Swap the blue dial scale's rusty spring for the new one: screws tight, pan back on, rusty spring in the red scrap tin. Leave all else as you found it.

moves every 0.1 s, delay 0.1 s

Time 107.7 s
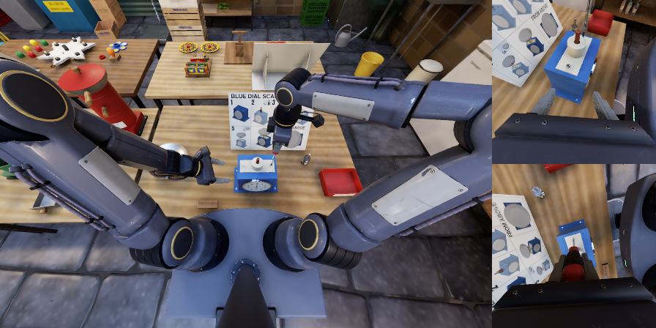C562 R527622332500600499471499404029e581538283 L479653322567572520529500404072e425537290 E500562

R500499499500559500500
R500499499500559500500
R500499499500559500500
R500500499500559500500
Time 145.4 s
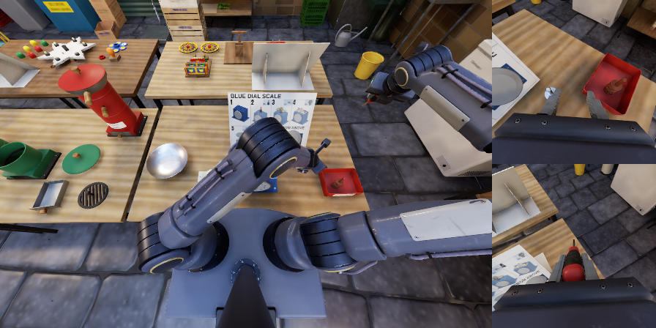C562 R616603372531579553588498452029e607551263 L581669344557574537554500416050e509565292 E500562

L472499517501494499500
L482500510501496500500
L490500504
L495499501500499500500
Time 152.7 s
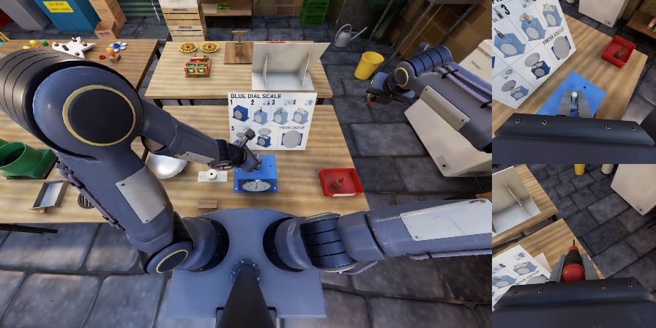C562 R617603372531579553588498452029e607551263 L513644334558573536553500415011e454532285 E500562

L499503499
L499505499
L499504499
hold
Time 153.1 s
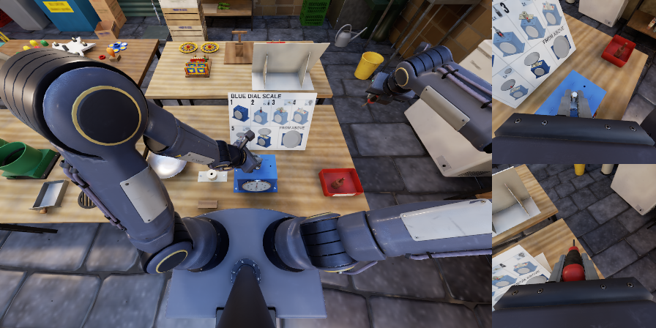C562 R617603372531579553588498452029e607551263 L513645334558573537553500415011e456532286 E500562

L499500499
hold
hold
L499504499
L499509499
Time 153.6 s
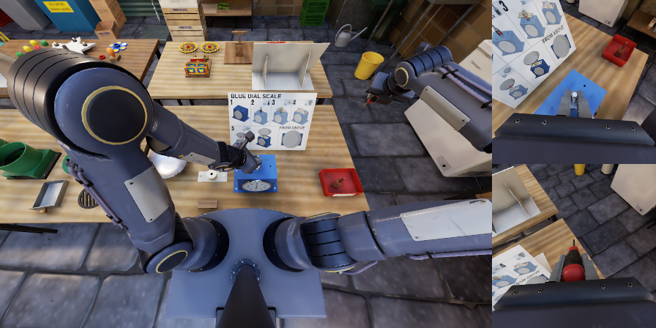C562 R617603372531579553588498452029e607551263 L513646334558573537553500415011e456533286 E500562

L499512499
L499510499500500500539
L499506499
hold
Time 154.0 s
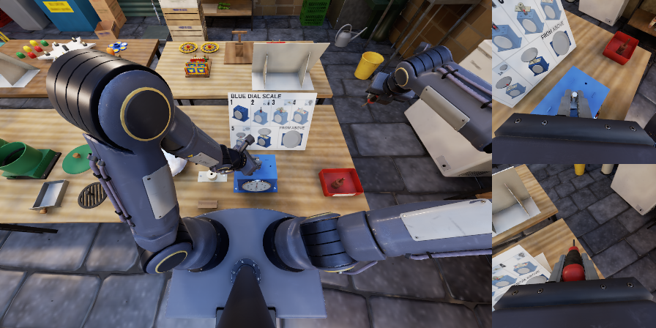C562 R617603372531579553588498452029e607551263 L513651334558573536553500415018e462535289 E500562

hold
hold
hold
hold
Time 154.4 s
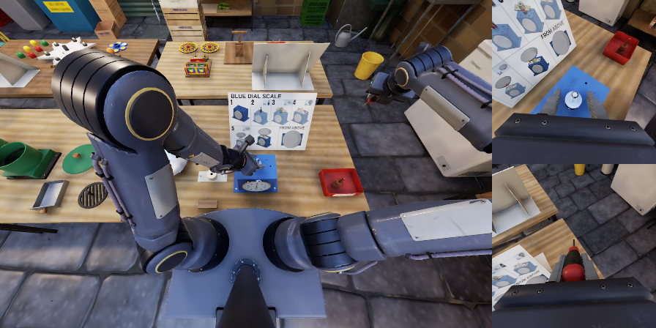C562 R617603372531579553588498452029e607551263 L513651334558573536553500415050e462535289 E500562

hold
L499491499501500500522
L497481499
L489474498500499500500
L478476497499497500500
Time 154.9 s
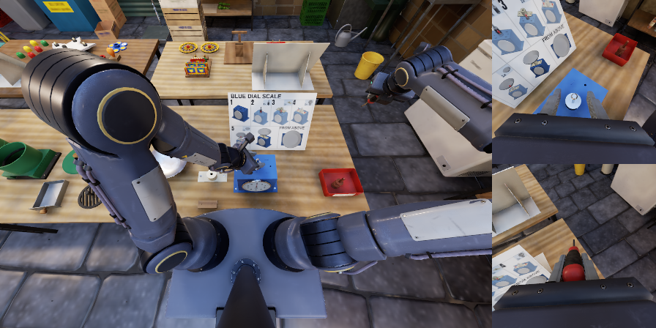C562 R616603372531579553588498452029e607551263 L511645333558573537554500416057e454532285 E500562

L464490497499496501500
L453508496499495502500
L449519496499494502500
L449522496499493501500
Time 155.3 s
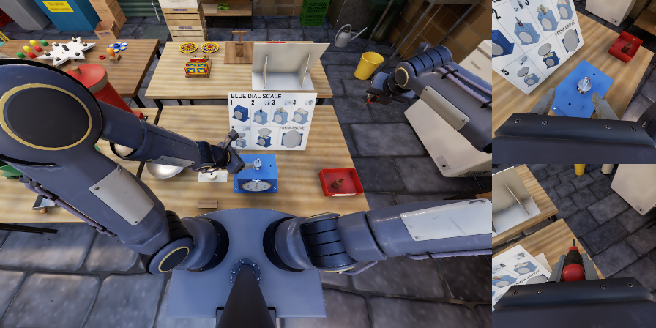C562 R617603372531579553588498452029e607551263 L497644333554574540559500419072e443531281 E500562

L450526496499493501500
L451529497498493502500
L454532497498493502500
L457534496499493502500
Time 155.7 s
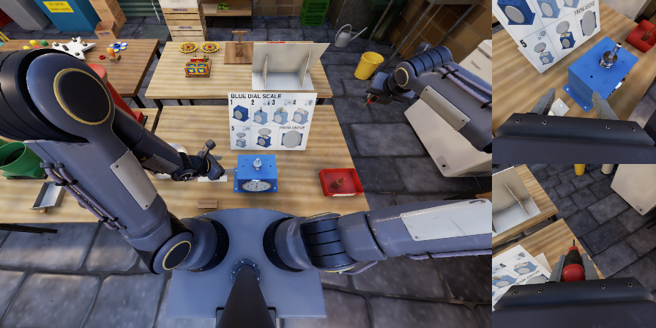C562 R617603372531579553588498452029e607551263 L477655332549576543566499425072e442534289 E500562

L457537496499493502500
L459537497499494502500
L462535497499494501500
L466531497499494501500
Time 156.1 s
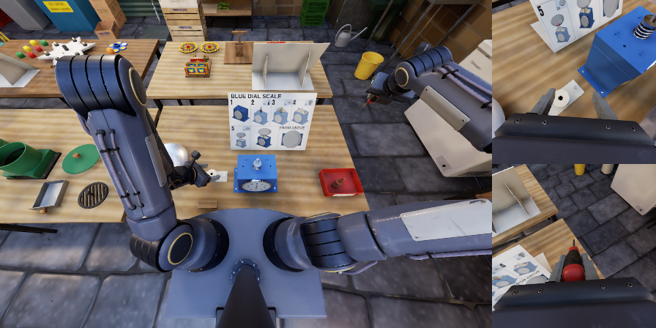C562 R617603372531579553588498452029e607551263 L458672330543578546574500432072e441550314 E500562

L475522498
L483515498500497501500
L491507498
L496503499
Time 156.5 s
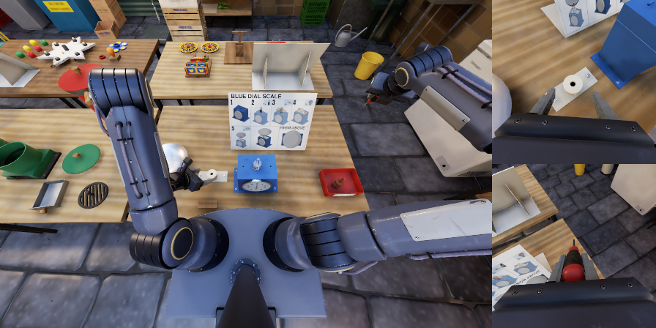C562 R617603372531579553588498452029e607551263 L450679330540578548577500436072e437558321 E500562

hold
hold
hold
L501505502
L504512506
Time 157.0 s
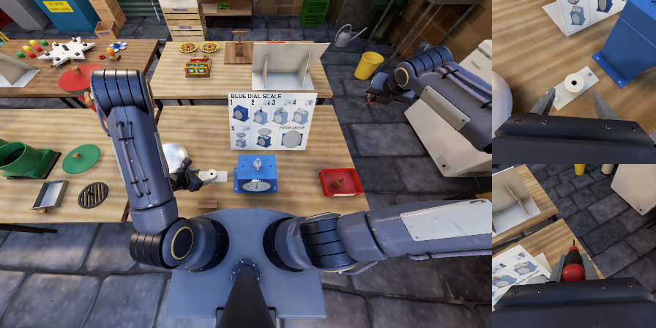C562 R617603372531579553588498452029e607551263 L450680331540578548577500436072e437559322 E500562

L507518510
L509521513
L510521512
L510520511
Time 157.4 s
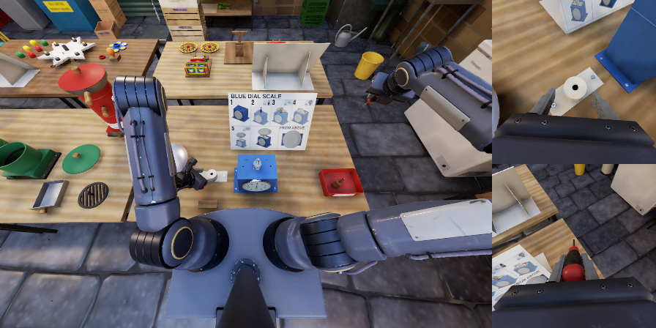C562 R617603372531579553588498452029e607551263 L454689335540578548577500436072e441568329 E500562

L508515509
L505511506
L503506503499500500500
hold
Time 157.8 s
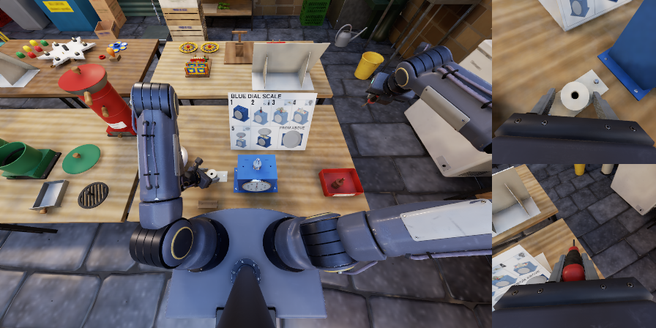C562 R617603372531579553588498452029e607551263 L457694338540579547577500436072e444573332 E500562

hold
L499499499500500500460
L499500499501500500460
L499500499501500500460
hold
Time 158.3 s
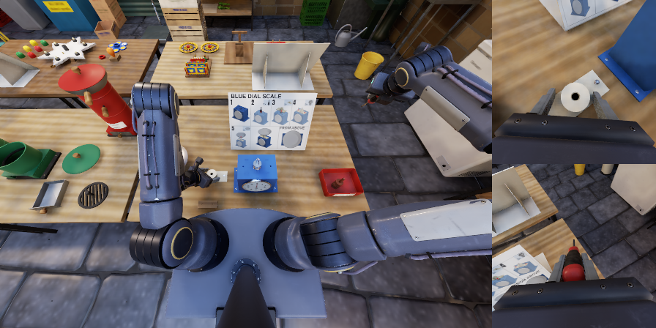C562 R617603372531579553588498452029e607551263 L457694339539579547577500436072e444573332 E500562

L499499499500500500460
L499499499500500500460
L500498499500500500490
L500494499500500500490
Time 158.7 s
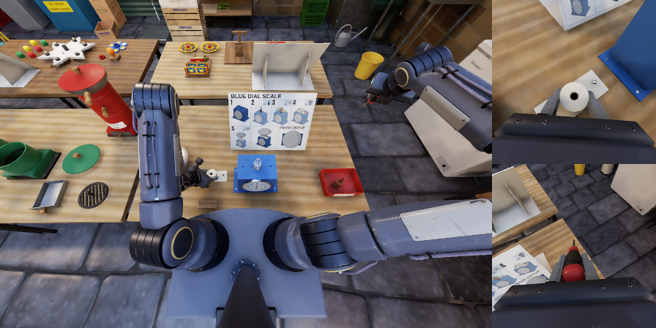C562 R617603372531579553588498452029e607551263 L456694339539579548577500436049e444573332 E500562

L499490499500500500490
L499487499
L499488499
L500492499
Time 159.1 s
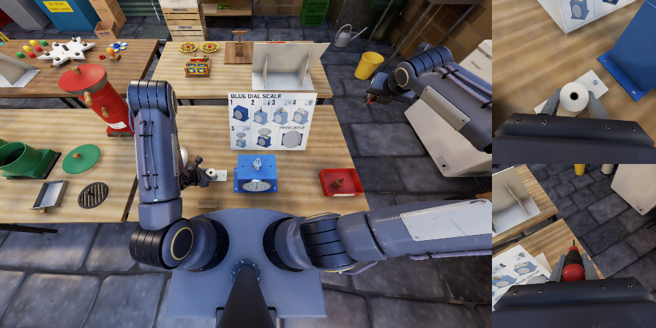C562 R617603372531579553588498452029e607551263 L456690339539579548577500436049e443568329 E500562

L500497499
hold
hold
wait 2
L502490499
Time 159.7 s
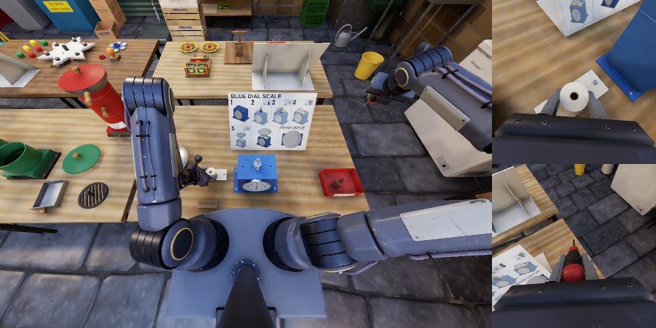C562 R617603372531579553588498452029e607551263 L457689339539579547577500436049e443567328 E500562

L505479499
L509466498
L513457498
L515450498
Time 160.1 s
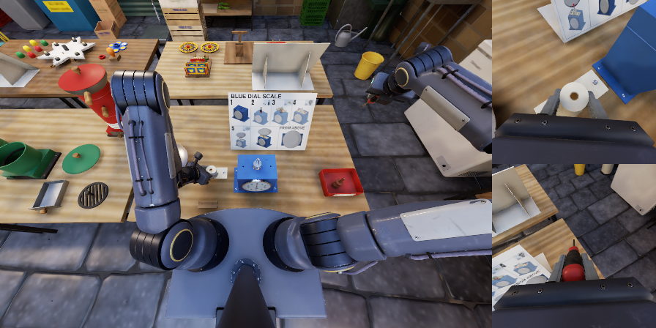C562 R617603372531579553588498452029e607551263 L459681338539579547577500436049e444558322 E500562

L517447498
L520446497
L524449497
L531453497
